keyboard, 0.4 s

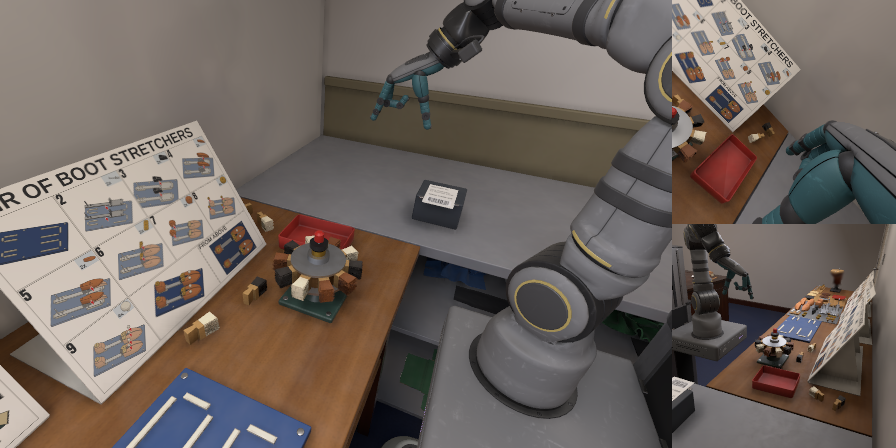R 123 170 638, 0 100 0, -92 0 39, 60, tips 13 -11 103, 13 88 104, 5 37 65. Base. Camera 486, 3 53 85, 100 -6 0

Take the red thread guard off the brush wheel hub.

> a29 f26 s29 q14 x21 thumb 0 15 -7 index 0 -18 -11
